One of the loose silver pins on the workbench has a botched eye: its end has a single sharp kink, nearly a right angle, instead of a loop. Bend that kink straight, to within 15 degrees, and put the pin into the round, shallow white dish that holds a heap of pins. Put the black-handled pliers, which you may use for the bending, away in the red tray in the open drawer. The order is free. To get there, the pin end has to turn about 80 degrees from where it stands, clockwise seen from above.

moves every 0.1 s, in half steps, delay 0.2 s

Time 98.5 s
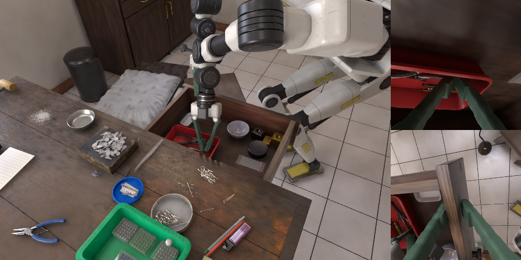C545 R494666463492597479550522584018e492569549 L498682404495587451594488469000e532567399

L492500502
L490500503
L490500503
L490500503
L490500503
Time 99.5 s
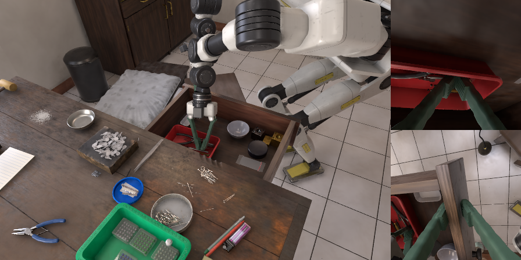C545 R494666463492597479550522584018e492569549 L494682405495587451594488469000e531567401

L504486500506480503500
L504490500509472504500e509486495
L504492500509468504500e506478499
L504488500510466506500e509484492
L504490500512464505500e510492478
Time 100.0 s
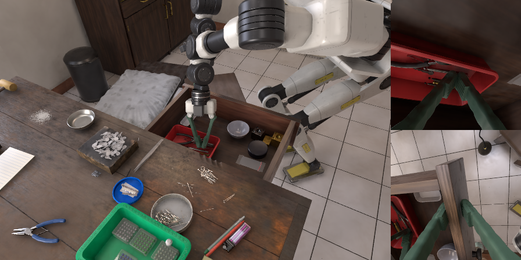C545 R494666463492597479550522584018e492569549 L495679405500589455598492484000e533564399

L504492500512464505500
L504494500512466505500
L504494500510466506510
L505498501512464505507
L505500501512464505508
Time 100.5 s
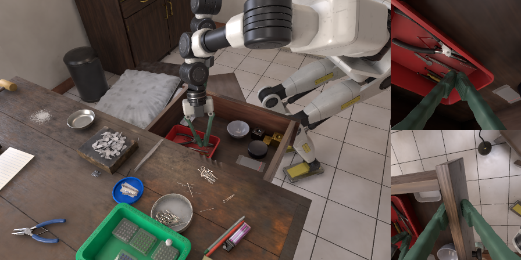C545 R494666463492597479550522584018e492569549 L496676405510594467598497519000e536564392

L505502501512466505500
L504500500510466506503
L503500501510466506500
L504502502512466505503
L504502502512466505500e517506466
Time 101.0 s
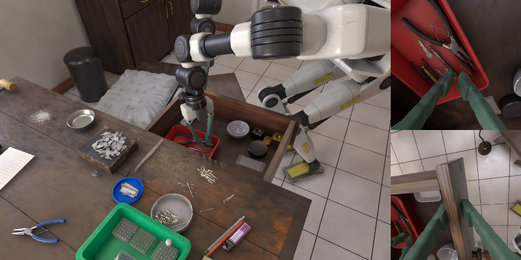C545 R494666463492597479550522584018e492569549 L497676405513597480588498547007e539567383

L505500501512464505500
L504500502510464506500
L504502502512466505504
L504500502512466505500
L504500500512464505500
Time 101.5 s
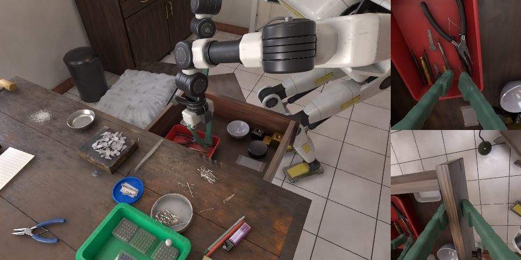C545 R494666463492597479550522584018e492569549 L499677406513599496566494575014e545570374

L503500501510466506500
L501500502511466507504
L504502502510468506500e532512465
L503504501509472504500
L501506502506482503500
